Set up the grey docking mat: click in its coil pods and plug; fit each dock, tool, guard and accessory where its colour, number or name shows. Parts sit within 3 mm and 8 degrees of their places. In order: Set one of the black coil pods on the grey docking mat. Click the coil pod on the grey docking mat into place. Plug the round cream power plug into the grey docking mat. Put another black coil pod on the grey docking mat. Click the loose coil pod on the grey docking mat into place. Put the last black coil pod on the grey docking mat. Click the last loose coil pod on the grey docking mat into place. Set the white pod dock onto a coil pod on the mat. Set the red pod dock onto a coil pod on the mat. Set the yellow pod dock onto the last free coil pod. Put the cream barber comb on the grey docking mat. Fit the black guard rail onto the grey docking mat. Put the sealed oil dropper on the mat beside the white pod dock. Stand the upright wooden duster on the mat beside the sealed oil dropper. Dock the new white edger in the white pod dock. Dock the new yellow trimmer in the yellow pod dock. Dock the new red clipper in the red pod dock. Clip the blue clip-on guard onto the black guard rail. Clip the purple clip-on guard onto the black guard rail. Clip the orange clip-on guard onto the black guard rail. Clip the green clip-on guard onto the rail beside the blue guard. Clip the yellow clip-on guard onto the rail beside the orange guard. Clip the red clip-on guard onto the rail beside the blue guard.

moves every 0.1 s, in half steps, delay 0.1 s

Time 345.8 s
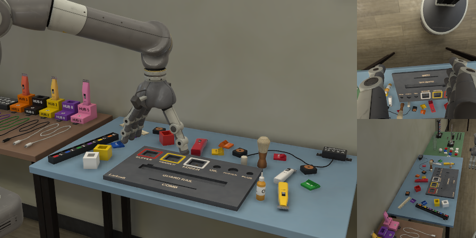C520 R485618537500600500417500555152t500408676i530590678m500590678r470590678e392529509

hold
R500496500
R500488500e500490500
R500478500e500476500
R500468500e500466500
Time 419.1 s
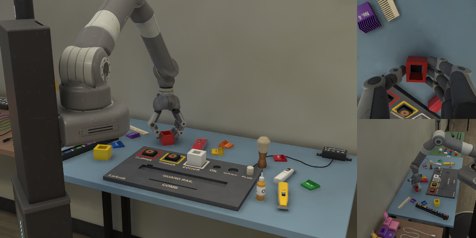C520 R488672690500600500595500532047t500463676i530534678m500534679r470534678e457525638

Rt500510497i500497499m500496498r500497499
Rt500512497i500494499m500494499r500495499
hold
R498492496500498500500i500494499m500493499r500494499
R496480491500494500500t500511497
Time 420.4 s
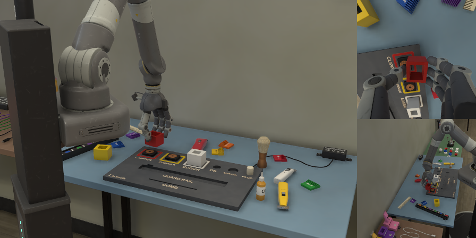C520 R475661658501600501555499584045t500466675i530534678m500534678r470534677e458502620

R494520480496488502500
hold
hold
hold
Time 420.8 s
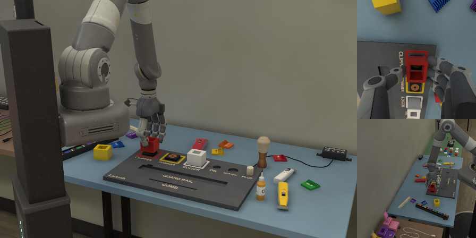C520 R472664652500600500542500591045t500466675i530534678m500534678r470534677e460502619

R500500500
hold
R498504499501502498500
R498510499503504499500
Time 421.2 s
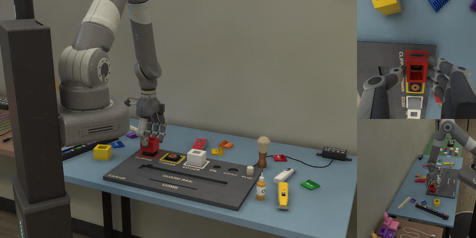C520 R472664652500600500542500591045t500466675i530534678m500534678r470534677e460502619

R498514499503504499500
R501512498
R501512498
R500512500
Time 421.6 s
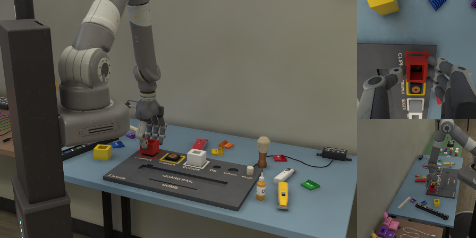C520 R472666652501600501544499590045t500466675i530534678m500534678r470534677e460504621

R500508500
hold
hold
hold
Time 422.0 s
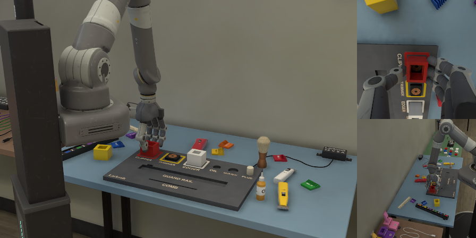C520 R472668652501600501544499590045t500466675i530534678m500534678r470534677e460505622

hold
R500500500t500505499i500497500m500496500r500497500
Rt500499500i500499500m500499500r500499500
Rt500498500i500501500m500501500r500501500
Rt500498500i500503500m500503500r500503500
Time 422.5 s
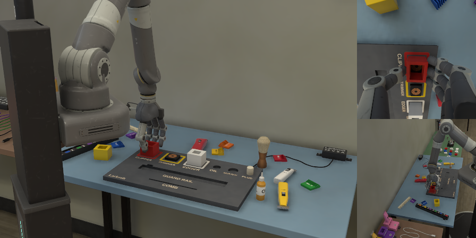C520 R472668652501600501544499590047t500464676i530535678m500535678r470535678e460505622

Rt500497500i500504500m500504500r500504500
Rt500497500i500504500m500504500
Rt500496500i500502500
hold
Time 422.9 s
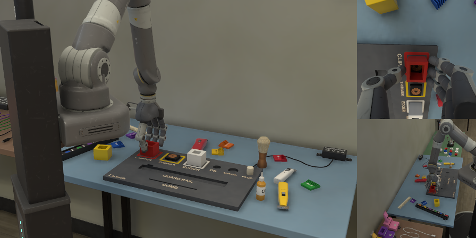C520 R472668652501600501544499590055t500461676i530539678m500539678r470538678e460505622

hold
Rr500501500
R500492500i500501500
R498478499t500499500
R479460499500496500500
